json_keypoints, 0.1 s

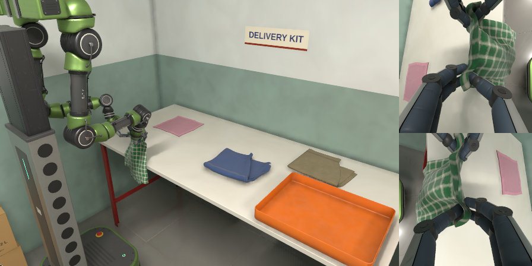R 399 -102 932, 52 47 -71, 81 0 59, 0, tips 0 -11 145, 12 5 145, -12 4 146. L 398 5 932, 51 -50 -70, -81 0 -59, 0, tips 0 6 146, 12 -5 147, -12 -5 148. Base. Camera -529 -1392 1704, 67 61 -43, 67 -75 -2
{"right": {"points": [336.4, -158.6, 1017.3, 390.4, -101.7, 925.9, 406.6, -101.8, 937.7], "thumb": [0.0, -10.9, 144.5], "index": [11.5, 5.4, 144.8], "middle": [-11.5, 4.3, 146.4]}, "left": {"points": [336.7, 64.8, 1015.6, 389.9, 4.7, 925.7, 406.0, 4.7, 937.5], "thumb": [0.0, 6.0, 145.6], "index": [11.5, -4.9, 147.5], "middle": [-11.5, -5.1, 147.5]}, "base": [0.0, 0.0, 0.000]}

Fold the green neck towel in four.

{"right": {"points": [372.2, -159.0, 1010.3, 420.4, -102.6, 915.5, 437.3, -102.5, 926.2], "thumb": [0.0, 14.8, 129.9], "index": [11.5, -11.1, 136.0], "middle": [-11.5, -16.1, 135.5]}, "left": {"points": [372.6, 64.6, 1008.2, 420.5, 4.8, 915.3, 437.4, 4.7, 926.2], "thumb": [0.0, -22.0, 128.2], "index": [11.5, 18.8, 134.5], "middle": [-11.5, 19.0, 133.9]}, "base": [0.1, 0.0, 0.000]}
